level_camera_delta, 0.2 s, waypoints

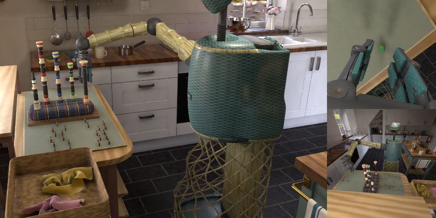R -491 651 2165, 0 100 0, 65 0 76, 39. Base. Camera 741, 0 36 93, 100 -1 0

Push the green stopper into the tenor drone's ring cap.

R500513500 B500500500
